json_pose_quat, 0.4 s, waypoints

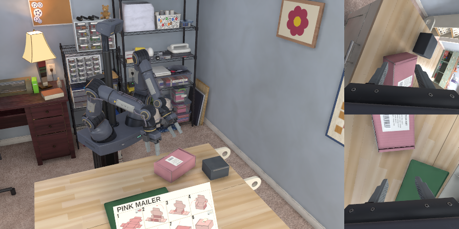R 567 -179 212, 14 0 -99, 99 0 14, 60. L 469 125 150, 68 0 -73, 73 0 68, 60. Base. Camera 1536 -1098 1120, -60 66 -46, 74 68 1
{"right": {"position": [0.567, -0.179, 0.212], "rotation": [0.050, 0.705, 0.706, 0.049], "gripper": 0.060}, "left": {"position": [0.469, 0.125, 0.150], "rotation": [0.259, 0.660, 0.656, 0.258], "gripper": 0.060}, "base": [0.000, 0.000, 0.000]}

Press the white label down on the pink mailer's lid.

{"done": true}
